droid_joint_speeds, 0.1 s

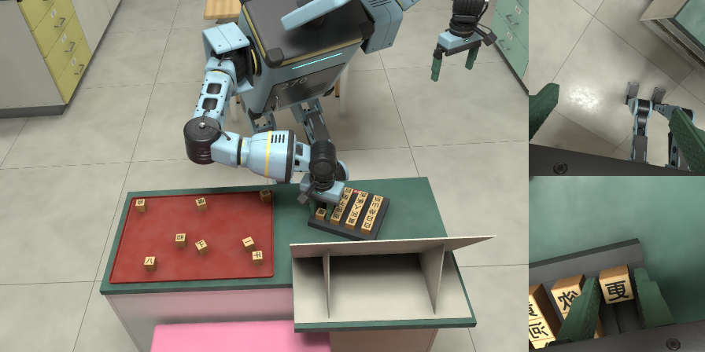R joints 120 37 -95 98 -94 84 111, 534 -176 41, 0 -1 -100, -76 -65 1, 35. L joints 16 129 34 117 128 -83 42, 413 312 282, 0 0 -100, 0 -100 0, 110. Torso joints 312. Base. Camera 1286 -592 1056, -67 23 -71, 40 91 -8

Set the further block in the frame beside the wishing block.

[0.00, 0.00, 0.00, 0.00, 0.00, 0.00, 0.00, 0.63, 0.00, 0.00, 0.00, 0.00, 0.00, 0.00, 0.00, 0.00, 0.000, 0.000, 0.000, 0.00]
